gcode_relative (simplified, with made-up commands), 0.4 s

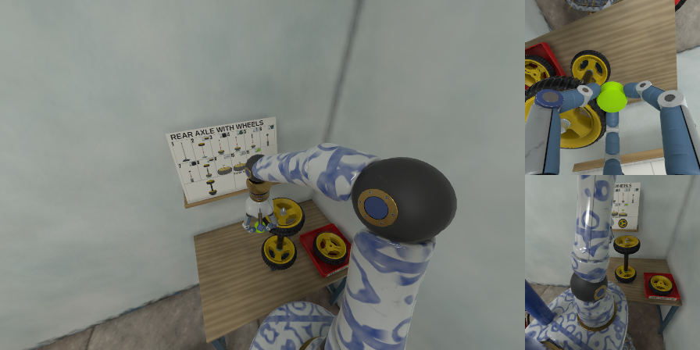R 421 162 1025, 0 0 -100, 45 89 0, 33, tips 0 -25 145, 21 12 145, -21 12 146. Base. Camera 26 151 1573, 78 0 -63, 0 -100 0

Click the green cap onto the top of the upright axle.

G91 G1 X41.1 Y-44.1 Z59.5 A0.2 B0.3 C-6.8 S18.5
